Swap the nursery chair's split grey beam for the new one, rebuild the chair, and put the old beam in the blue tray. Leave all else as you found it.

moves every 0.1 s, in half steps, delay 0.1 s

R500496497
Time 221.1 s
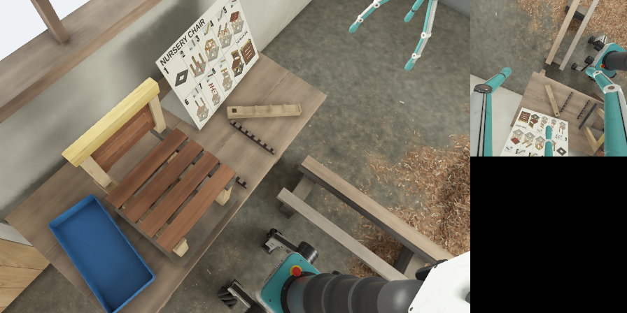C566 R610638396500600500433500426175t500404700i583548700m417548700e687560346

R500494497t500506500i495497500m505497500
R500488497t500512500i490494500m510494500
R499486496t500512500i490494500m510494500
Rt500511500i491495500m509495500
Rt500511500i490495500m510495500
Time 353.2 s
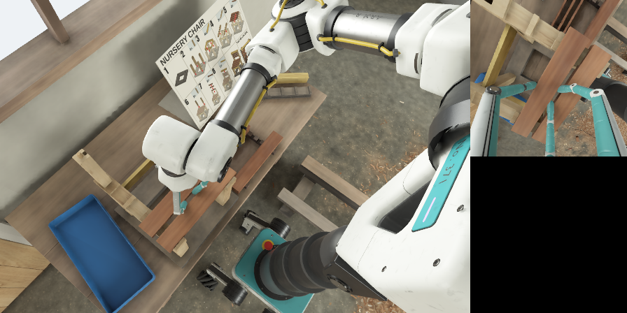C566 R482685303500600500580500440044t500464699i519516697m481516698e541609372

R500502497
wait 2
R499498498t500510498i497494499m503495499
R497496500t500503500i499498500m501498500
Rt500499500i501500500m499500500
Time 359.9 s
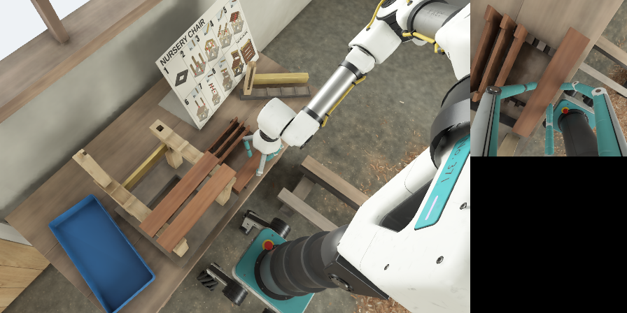C566 R538734347500600500579500439052t500466699i526518699m474518699e603611387

Ri495490498
hold
hold
R498474501i496490498m504491499
R498448504
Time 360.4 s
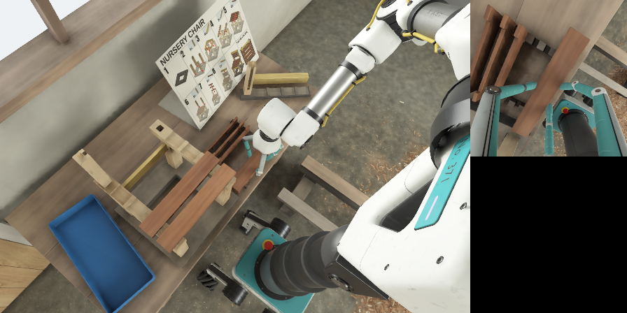C566 R538734347500600500579500439052t500465699i526517699m474517698e603611387

R492414513i491494498m509494498
R489390522
R482372530
R477364533t500513497i496492498m503492498
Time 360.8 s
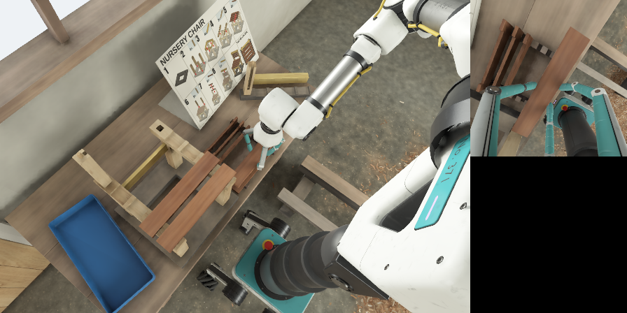C566 R537723349499600500579500439049t500465699i523517698m477517698e605605390

R475362534i499491499m501491499
R471362532t500512498
R465364527
R457366518
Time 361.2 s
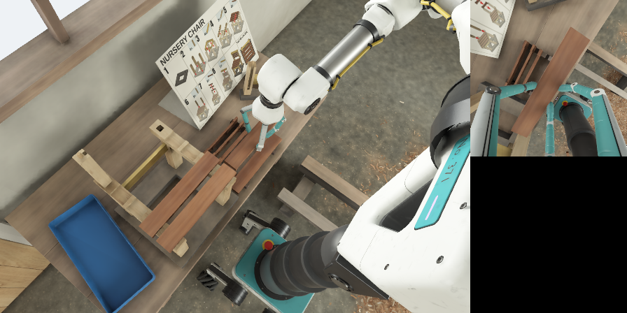C566 R532698356499600500579501439048t500465699i522517698m478517698e608591395

R442376501i499491499m500491499e463452521
R429392482e437468518
R412418454
R401442432502500499500i500491499m500491499
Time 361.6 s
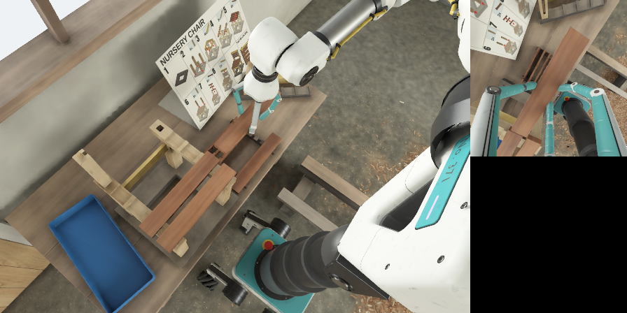C566 R522678357499600500579500439048t500464699i522516698m478516698e599586398

R394464415
R393480407
R394490401i501490499m499491499
R396498400
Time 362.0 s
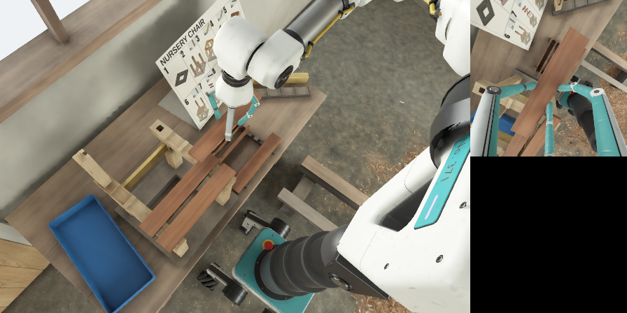C566 R507673345500600500579500439048t500464699i522516698m478516698e581590397

R396502397
R397506399
R397510399
R401514401i502491499m498491499
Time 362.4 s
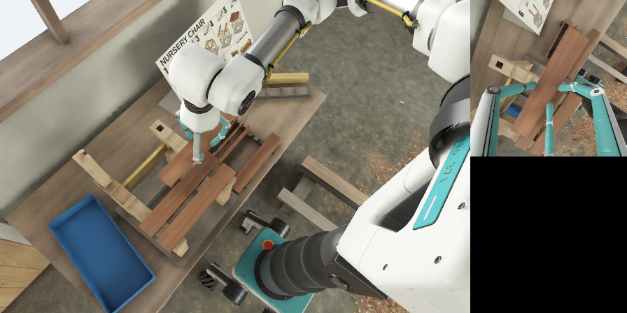C566 R487674327500600500579500439048t500464700i522516698m477516698e553596386

R412518410
R427524424
R452528448
R475532471
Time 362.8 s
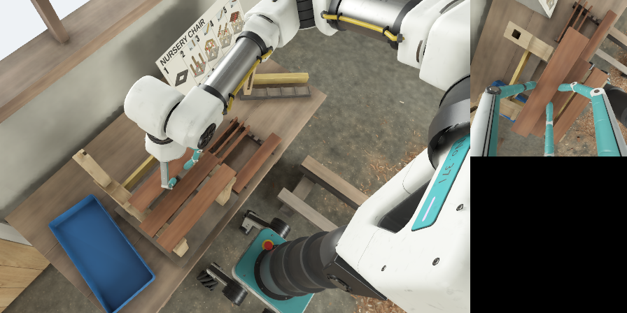C566 R474677314500600500579500439048t500464700i523516698m477516698e540599377

R492524489
hold
hold
hold
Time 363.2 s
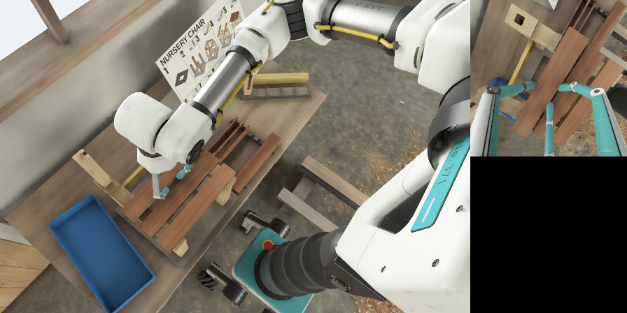C566 R471681311500600500579500439048t500464700i523516698m477516698e538602373

hold
R499500498
R499504498
R499508498
R499510498
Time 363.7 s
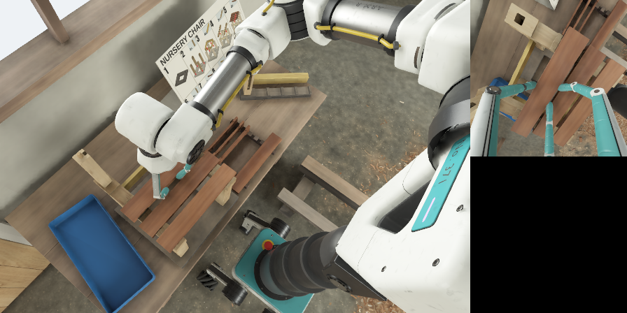C566 R471682311500600500579500439048t500464700i523516698m477516698e538602373

R499510498
R500510497
R500510497
R500512497
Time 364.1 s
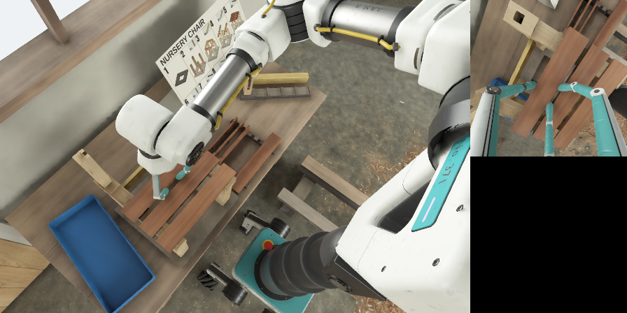C566 R471684311500600500579500439048t500464700i523516698m477516698e538603373

R500510497
R500508497
hold
hold
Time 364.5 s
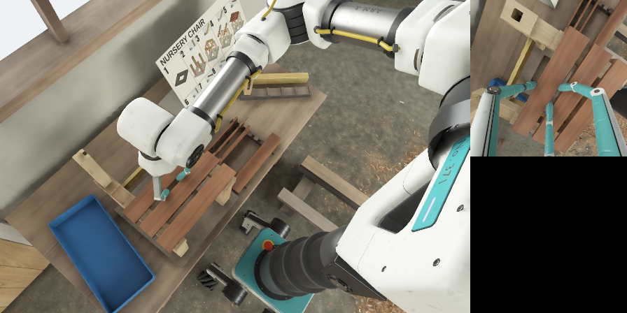C566 R471685311500600500579500439048t500464699i523516698m477516698e538604373

hold
R500496497
R502492499
R502492499
R502492499
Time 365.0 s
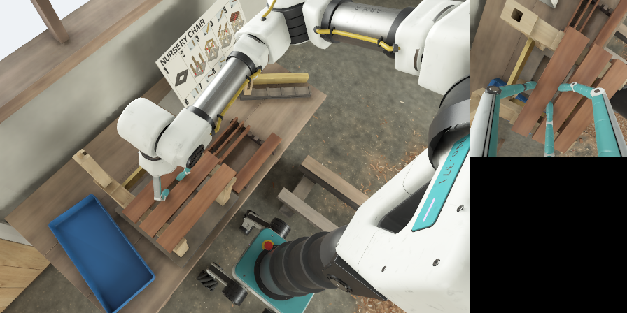C566 R471685311500600500579501439048t500464700i523516698m477516698e538604373

hold
hold
R502500496
R503504498
R503508498
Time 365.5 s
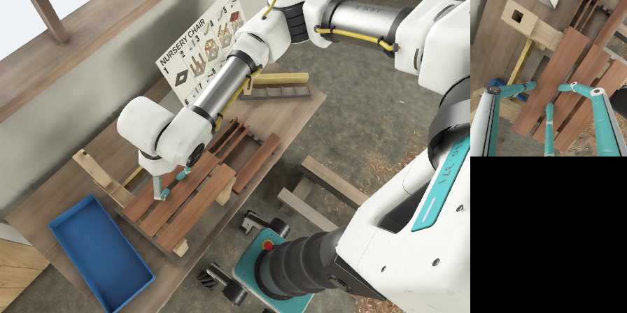C566 R471685311500600500579500439048t500464700i523516698m477516698e538603373

R502510499i495495498m505495498
R500506497
hold
hold
